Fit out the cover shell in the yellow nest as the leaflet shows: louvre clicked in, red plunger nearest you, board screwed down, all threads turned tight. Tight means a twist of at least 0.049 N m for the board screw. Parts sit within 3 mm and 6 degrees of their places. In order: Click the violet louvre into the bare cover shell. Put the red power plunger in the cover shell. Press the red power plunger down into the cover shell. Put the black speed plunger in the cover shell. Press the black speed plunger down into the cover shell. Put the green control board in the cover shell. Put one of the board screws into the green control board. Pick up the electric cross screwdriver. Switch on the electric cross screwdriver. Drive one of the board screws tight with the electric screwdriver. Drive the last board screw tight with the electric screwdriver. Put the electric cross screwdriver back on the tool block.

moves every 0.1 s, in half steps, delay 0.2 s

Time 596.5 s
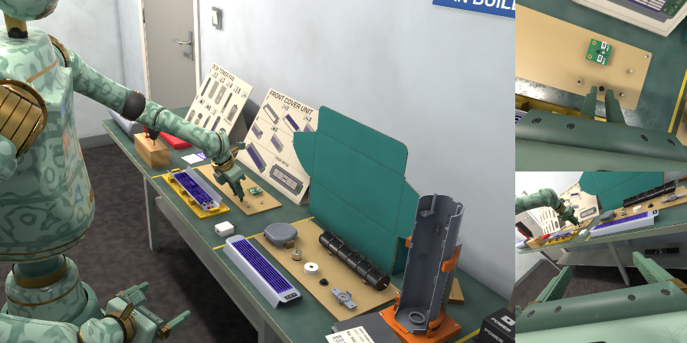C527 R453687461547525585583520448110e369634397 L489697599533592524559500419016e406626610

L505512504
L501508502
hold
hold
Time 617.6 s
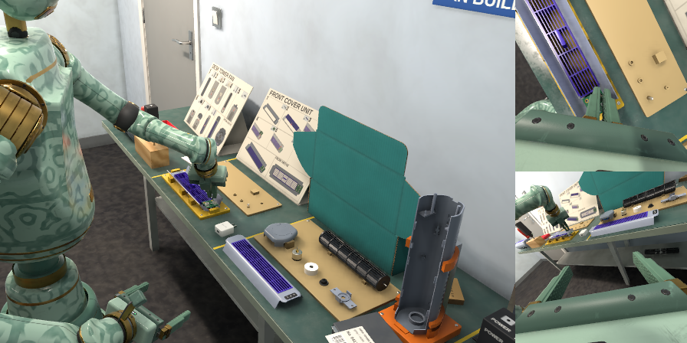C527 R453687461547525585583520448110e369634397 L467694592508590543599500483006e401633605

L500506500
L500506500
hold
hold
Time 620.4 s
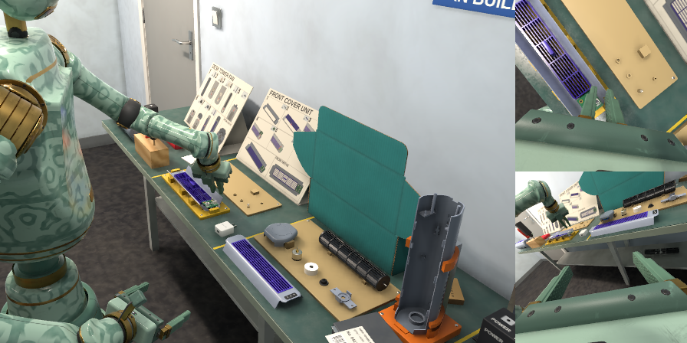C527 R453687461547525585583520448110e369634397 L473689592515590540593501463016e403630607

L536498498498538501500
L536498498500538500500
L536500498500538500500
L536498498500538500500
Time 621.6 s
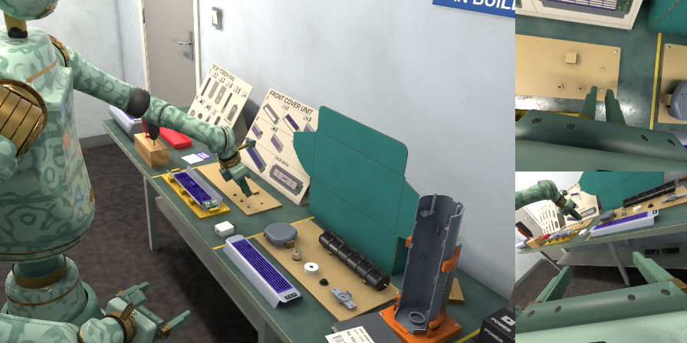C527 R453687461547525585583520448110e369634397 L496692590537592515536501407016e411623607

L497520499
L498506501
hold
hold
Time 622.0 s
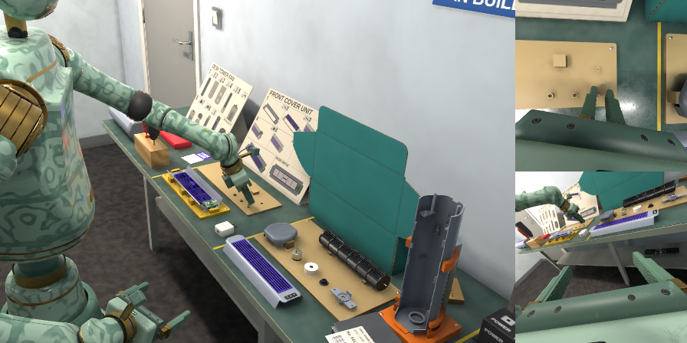C527 R453687461547525585583520448110e369634397 L497697590539591513531500405016e411624606

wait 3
L497506502
L495512503
L496512500
L497510499
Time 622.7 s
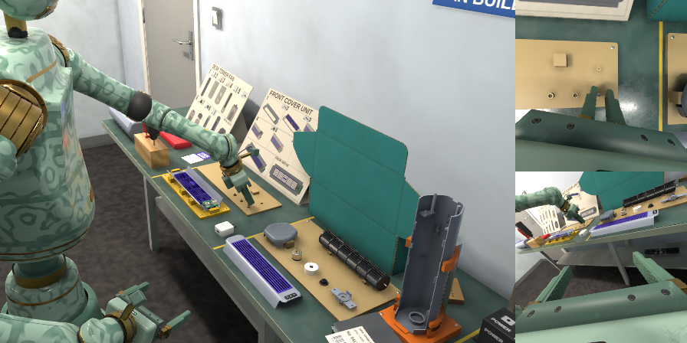C527 R453687461547525585583520448110e369634397 L497698590539591513531500405016e411625606

L500506500
hold
hold
L500498500500500500490
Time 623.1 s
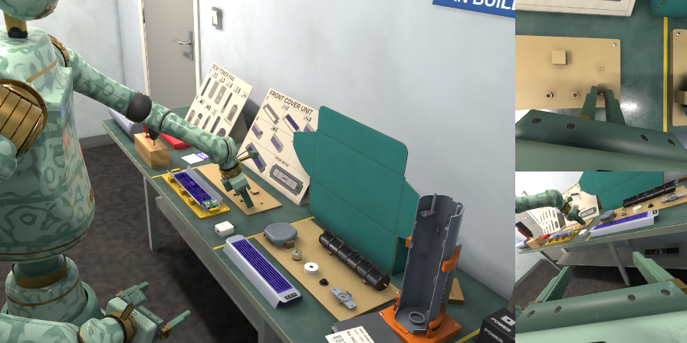C527 R453687461547525585583520448110e369634397 L497700590538591513531500405016e411625605

hold
hold
hold
hold
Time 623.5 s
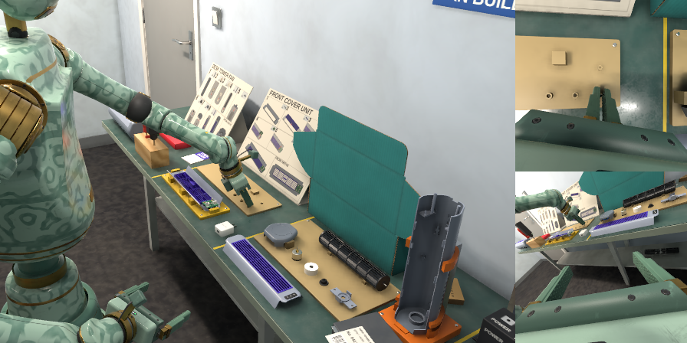C527 R453687461547525585583520448110e369634397 L497700590538591513531500405006e411625605

hold
L500480500
L497462499500498500500
L487454501500488500500
L474458499500478500500
L465472500500470500500
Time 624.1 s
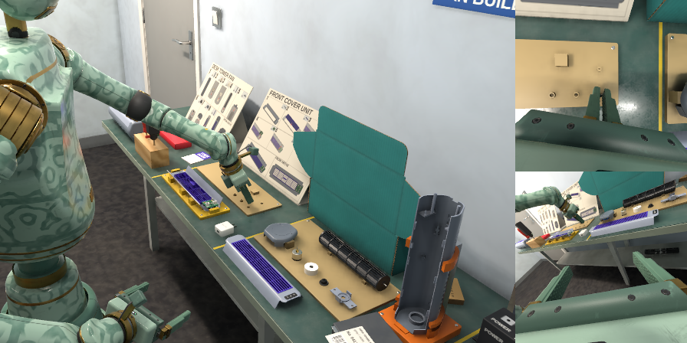C527 R453687461547525585583520448110e369634397 L496694590538591513533500406006e410624608

L461488500498464501500
L458496499499462503500
L457500498501462502500
L455502499500462500500
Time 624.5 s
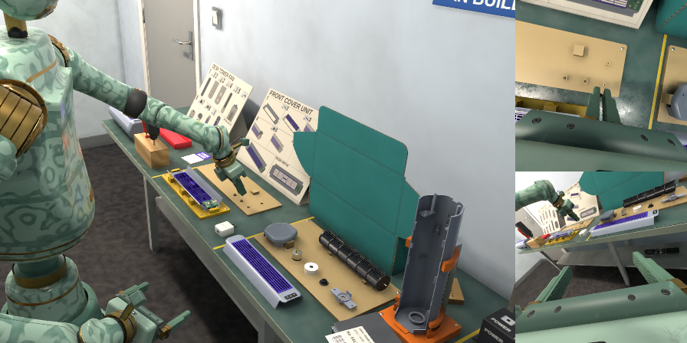C527 R453687461547525585583520448110e369634397 L487689590533592522557500418006e406625611

L455502499500462500500
L455502499501462502500
L456500496501462502500
L456500496500462500500
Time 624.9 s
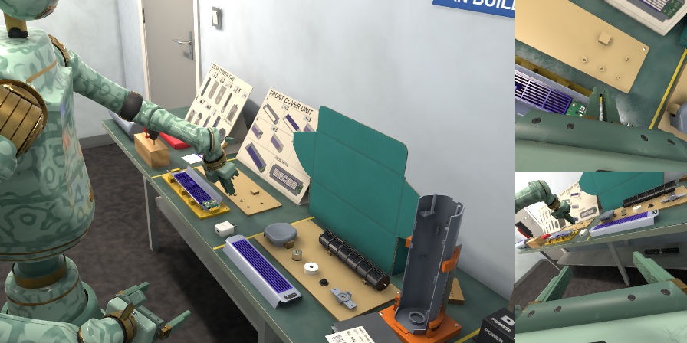C527 R453687461547525585583520448110e369634397 L479689590527591530575499434006e403628610

L455502499500460500500
L455502499499462503500
L456502496499464503500
L460504496501466502500
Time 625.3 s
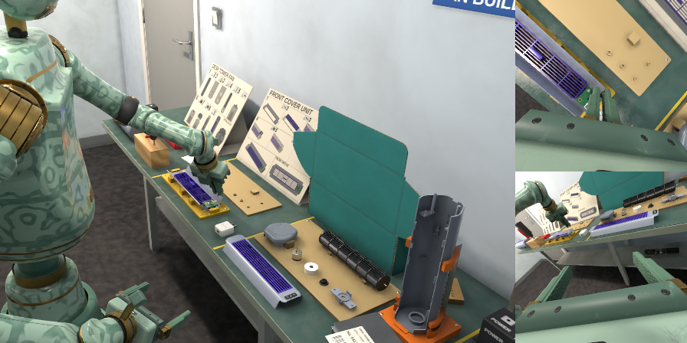C527 R453687461547525585583520448110e369634397 L469689590517591537591499459006e400631609

L466508497501470502500
L477514497500480500500
L489522497500490500500
L496516500
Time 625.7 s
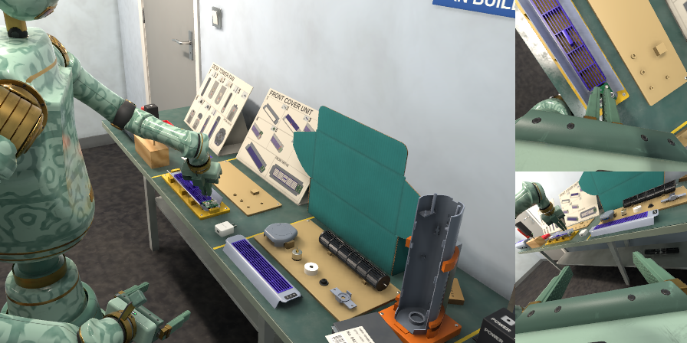C527 R453687461547525585583520448110e369634397 L462690589508592540598500481006e398634608

hold
hold
hold
hold
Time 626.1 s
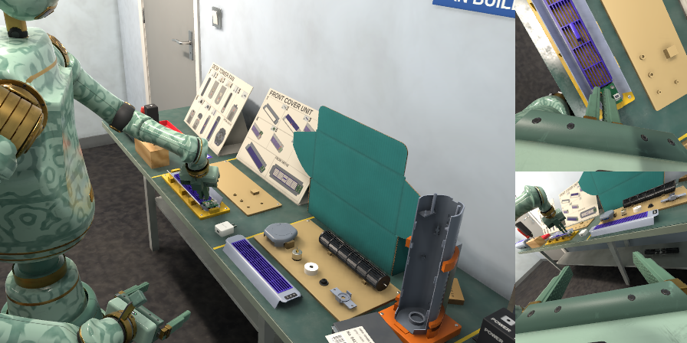C527 R453687461547525585583520448110e369634397 L461693589507591540599500483006e397634607

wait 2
L502504499
L503508501
L503508501
L500508500
L500508500
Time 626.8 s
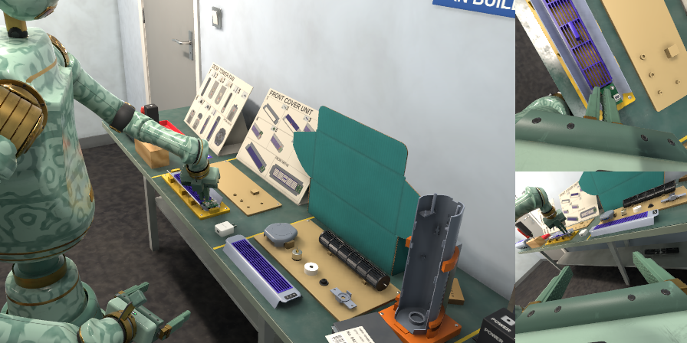C527 R453687461547525585583520448110e369634397 L461694589507591540599500483006e398634607

L500506500
hold
hold
hold
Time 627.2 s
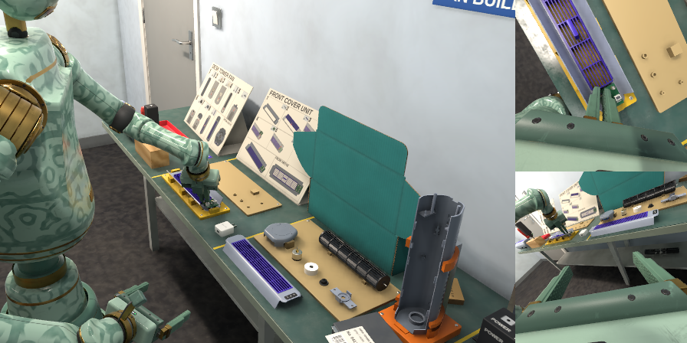C527 R453687461547525585583520448110e369634397 L461696589507591540599500483007e398635607

L500500500500500500506
hold
hold
hold
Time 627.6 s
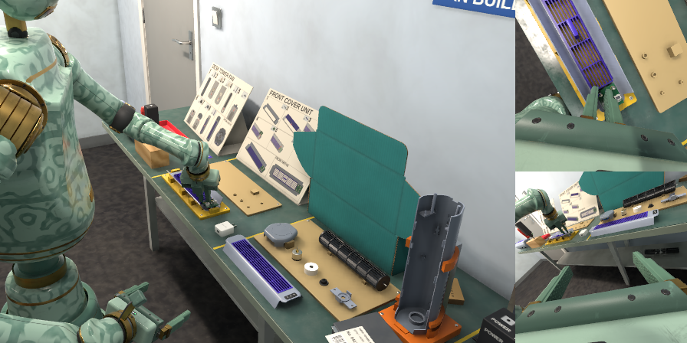C527 R453687461547525585583520448110e369634397 L461696589507591540599500483012e398635607

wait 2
L500482500
L498462501500500500540
L493442509498502501540e499480526
L488430519497506502540
L475430540493514504517
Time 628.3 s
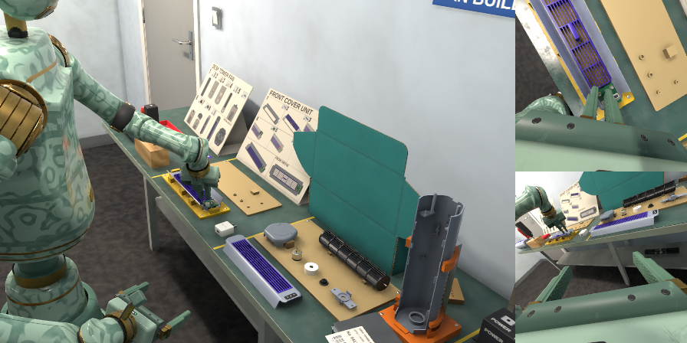C527 R453687461547525585583520448110e369634397 L461691589507592540599500483027e398633609

L461436560492520507500
L451442571491524508500
L450444573489526509500
L450444573489526509500
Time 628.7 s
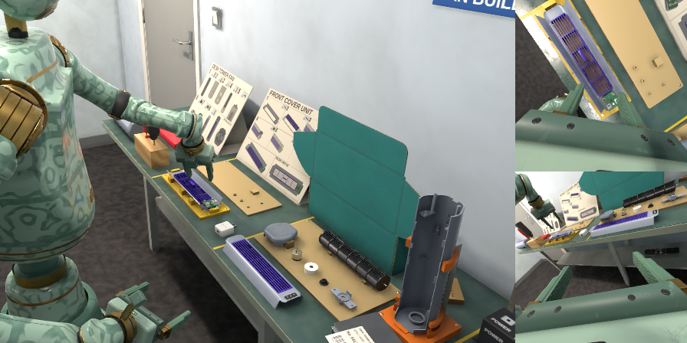C527 R453687461547525585583520448110e369634397 L455676599509594534596502471059e389623623

L450446573489526509500
L450446573489526509500
L450444573490526506500
L449446572490524506500
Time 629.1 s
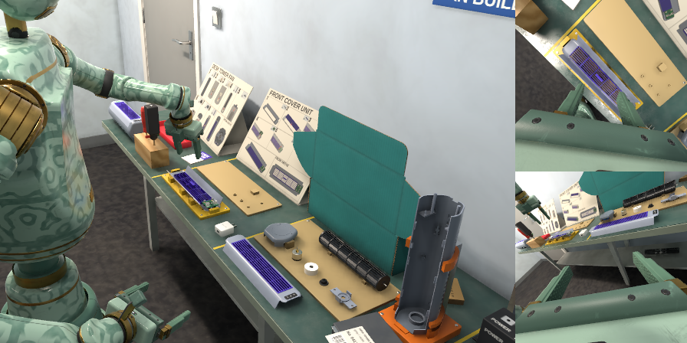C527 R453687461547525585583520448110e369634397 L444664615509597525588504453059e373609636

L450448573489524509500
L448452577489524509500
L446456578490524506500
L443462580491522505500
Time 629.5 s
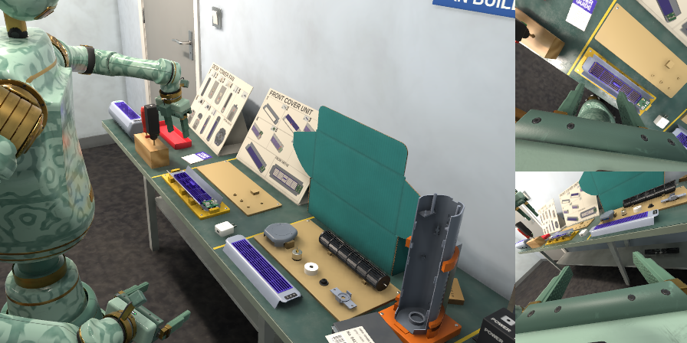C527 R453687461547525585583520448110e369634397 L434653631507599515577504437059e359592641

L444468582492522507500
L444476582492520507500
L443482585494518506500
L441486586493516504500
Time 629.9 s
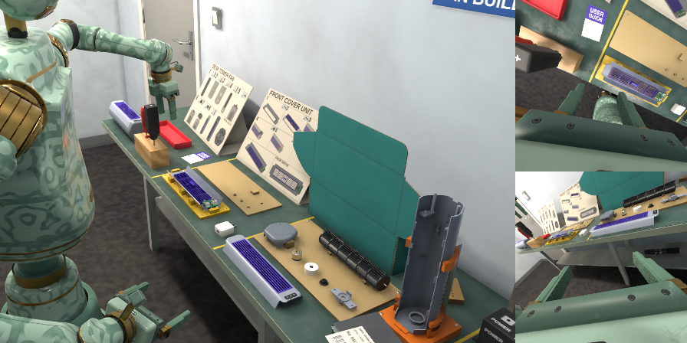C527 R453687461547525585583520448110e369634397 L421645651504600507564503424059e348574641

L440488584493516504500
L445490576496514505500
L454494564498512504500
L470504543498508504500
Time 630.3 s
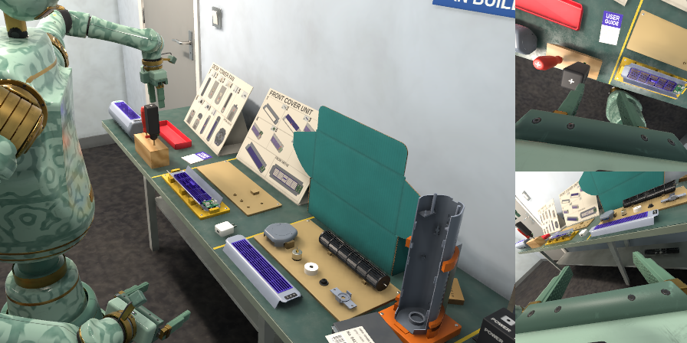C527 R453687461547525585583520448110e369634397 L410642667502600502556500417059e345567640

L484510524499504503500
L493510509
hold
hold
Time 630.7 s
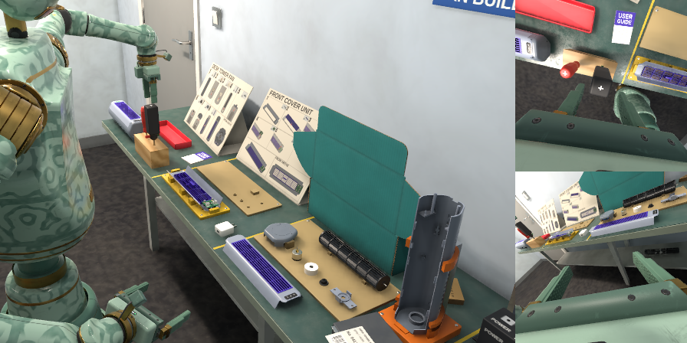C527 R453687461547525585583520448110e369634397 L405643676500600500552500415059e345569640

L500498500500502500500
hold
L500500500500500500500
hold
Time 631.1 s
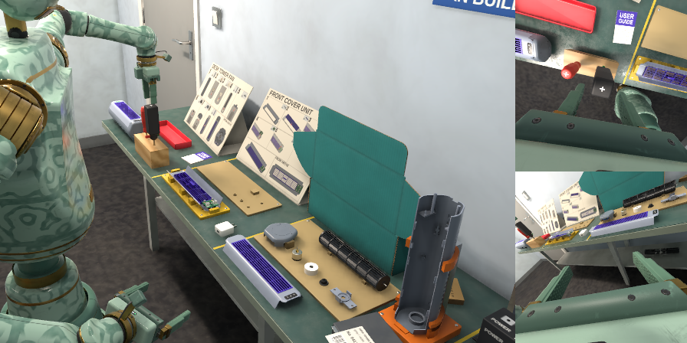C527 R453687461547525585583520448110e369634397 L405643676500600500551500414059e345569640

hold
L500514496
L500532493500502500500
L501552495
L501562497
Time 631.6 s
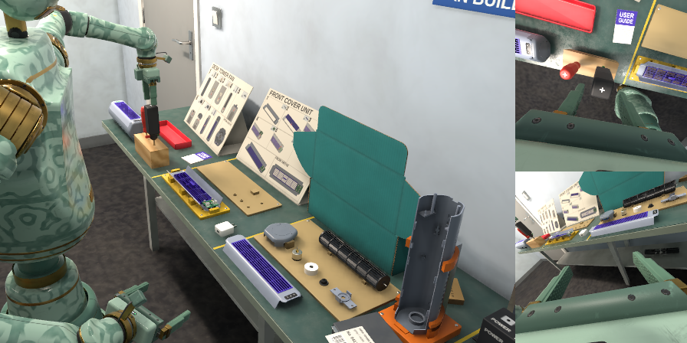C527 R453687461547525585583520448110e369634397 L405648675500600500551500414059e345570640

L500562500
L500554500
L500542500
L500530500
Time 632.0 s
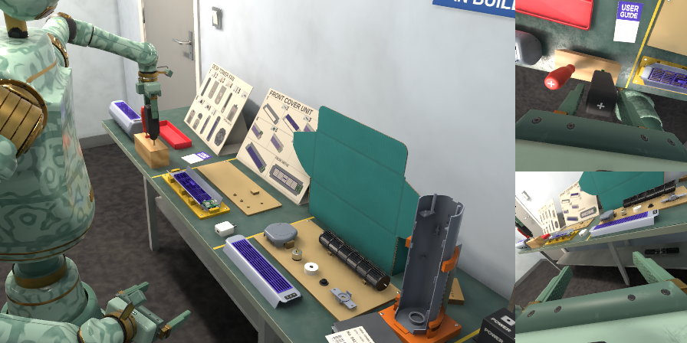C527 R453687461547525585583520448110e369634397 L405660675500600500551500414059e348576641

L499516498
hold
hold
L500498500
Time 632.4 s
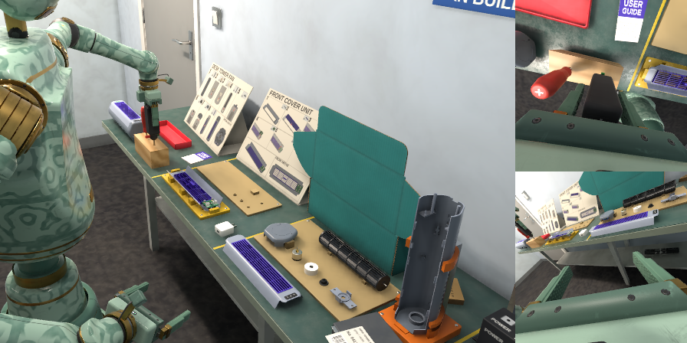C527 R453687461547525585583520448110e369634397 L405664675500600500551500414059e349578641

L500498500500500500460
L500500500500500500460
L500500500500500500460
L500500500500500500490
L500500500500500500490
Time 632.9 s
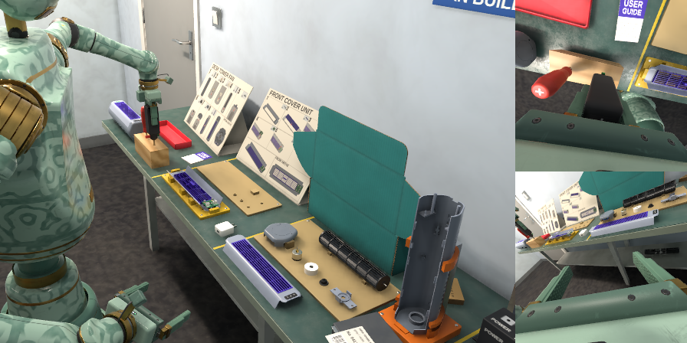C527 R453687461547525585583520448110e369634397 L405664675500600500551500414042e349578641

L500500500502500499490
hold
hold
hold
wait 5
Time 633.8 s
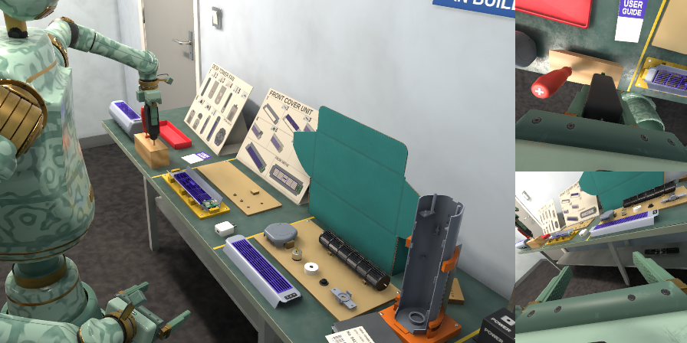C527 R453687461547525585583520448110e369634397 L405664675500600500551500414042e349578641

L501500502
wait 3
L501484502
L501462502
L498434501
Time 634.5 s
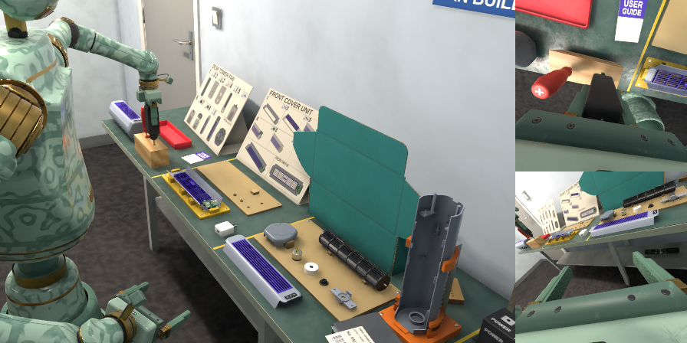C527 R453687461547525585583520448110e369634397 L405663675500600500551500414042e349577641

L501414497
L513412483500494500500
L529426462500486500500
L548456439498478501500
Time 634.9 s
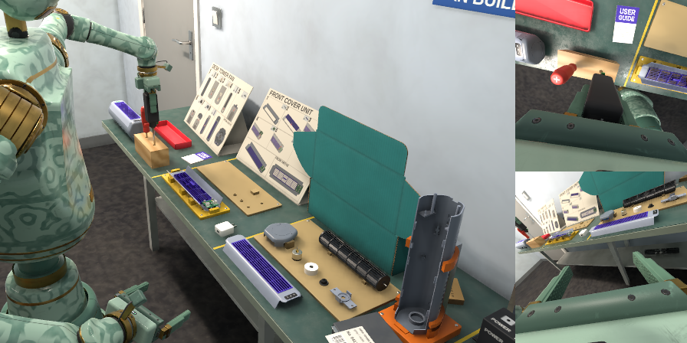C527 R453687461547525585583520448110e369634397 L406648673501600501552500415042e346570640

L561482422498472501500
L566498415499468498500
L568498414499468498500
L566498415497470499500
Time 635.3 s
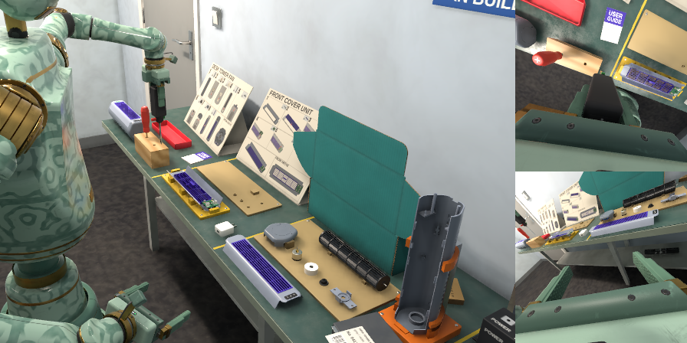C527 R453687461547525585583520448110e369634397 L418642658500600501568500427042e348573641

L566498415497468499500
L567498412500468500500e562576498
L568496414500468500500
L566496415499468498500
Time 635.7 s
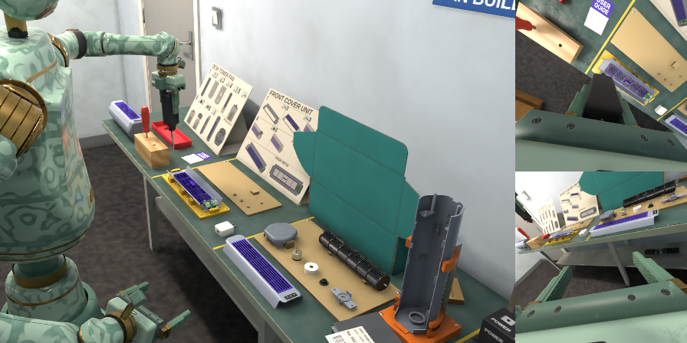C527 R453687461547525585583520448110e369634397 L431642639500600500583500444042e359590642

L565498413497468499500
L565498413498470501500
L566498415500470500500
L566498415499468498500
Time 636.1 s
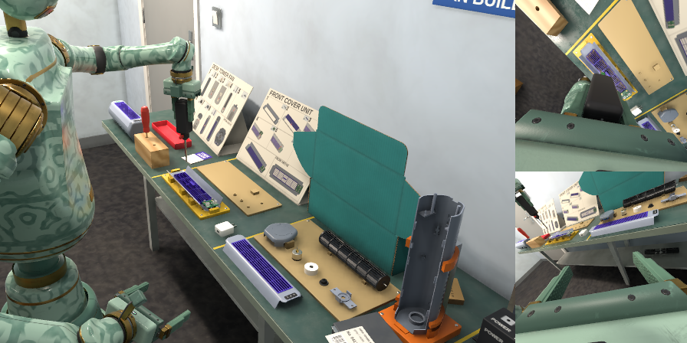C527 R453687461547525585583520448110e369634397 L447642618500600500595501468042e377600638

L563498414499468498500
L563500414499468498500
L562506420500470500500
L549526437498478501500
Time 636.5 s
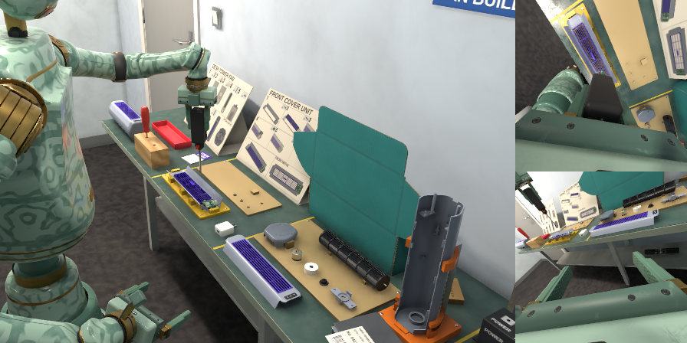C527 R453687461547525585583520448110e369634397 L459643602500600500599500488042e395603631

L531544458499486498500
L512546481499492498500
L500536496e496530489
L497518502
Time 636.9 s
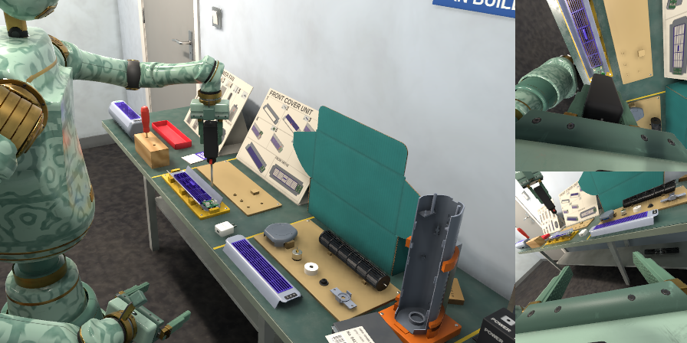C527 R453687461547525585583520448110e369634397 L467650592500600500600500500042e404607625

L498504501
hold
hold
hold
hold
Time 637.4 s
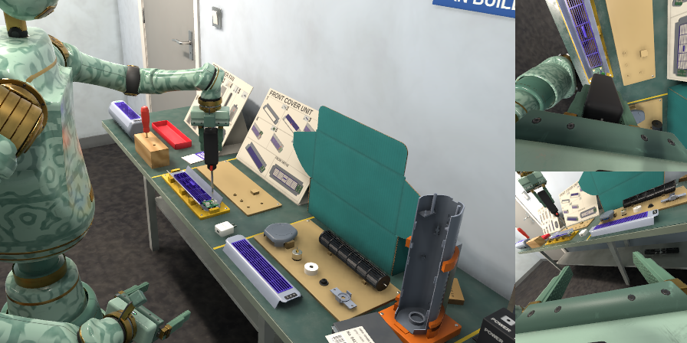C527 R453687461547525585583520448110e369634397 L467653592500600500600500501042e403610624

hold
hold
hold
L497496499
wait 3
L500504500
L498512501500498500500
L498514501
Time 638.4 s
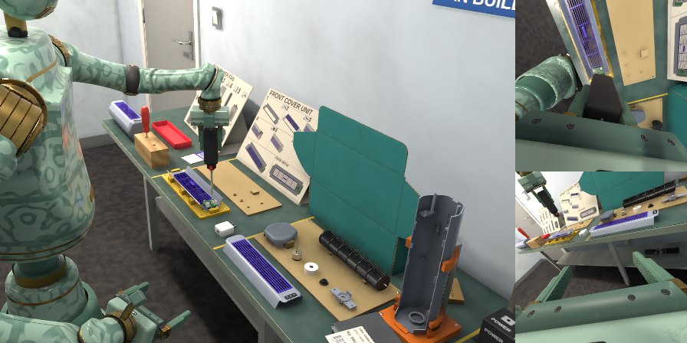C527 R453687461547525585583520448110e369634397 L466653592500600500600500501042e403610624

L498510501
L499506498
L499506498
L500506500
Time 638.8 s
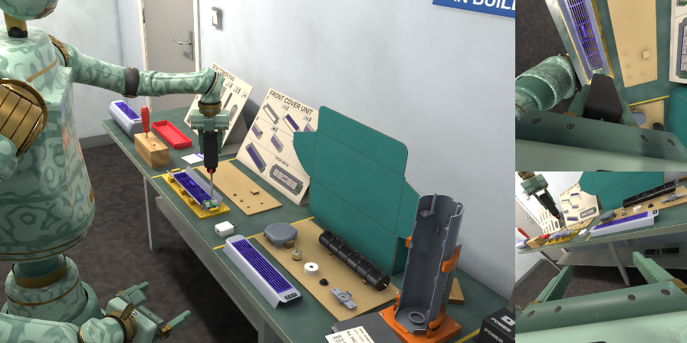C527 R453687461547525585583520448110e369634397 L466656592500600500600500501042e402612623

L500506500
L499506498
L497506499500500500500
L498508501
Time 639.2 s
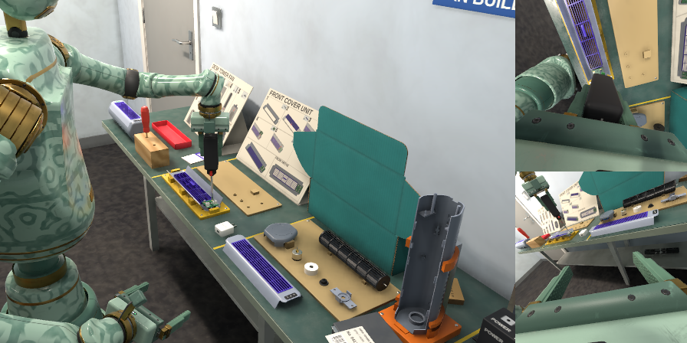C527 R453687461547525585583520448110e369634397 L466658592500600500600500501042e402612623

hold
hold
hold
hold
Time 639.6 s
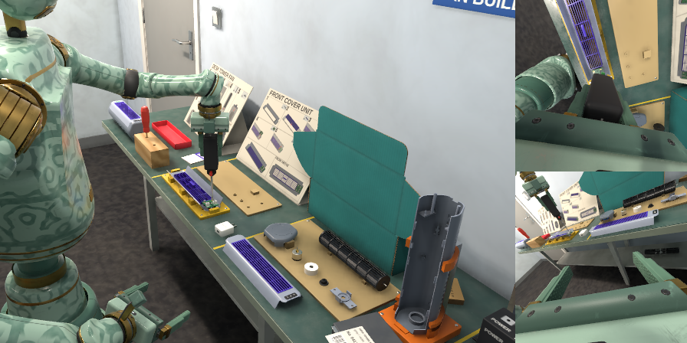C527 R453687461547525585583520448110e369634397 L466658592500600499600500501042e402613623

hold
L500508500
hold
hold
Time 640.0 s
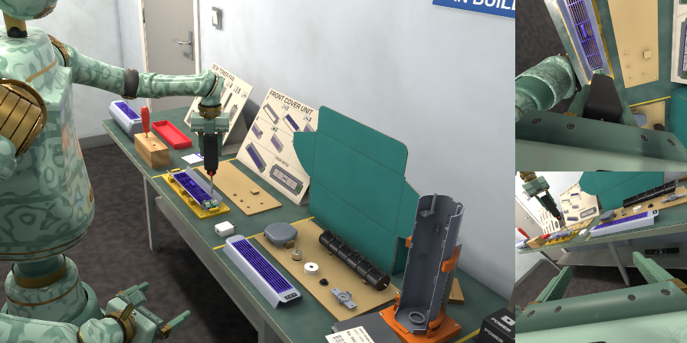C527 R453687461547525585583520448110e369634397 L466658592500600500600500501042e402613623

L497510499
hold
hold
hold
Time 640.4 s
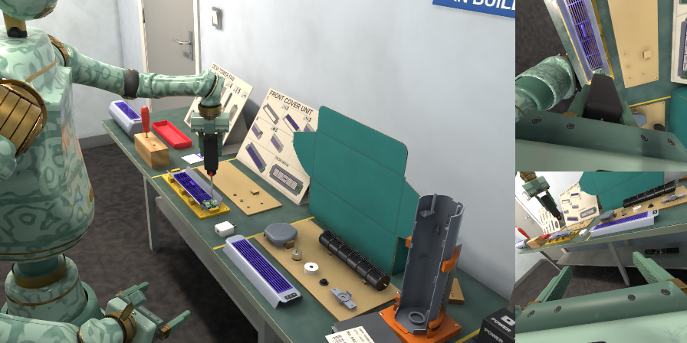C527 R453687461547525585583520448110e369634397 L466658592500600500600500501042e402613623

hold
hold
hold
L498510501
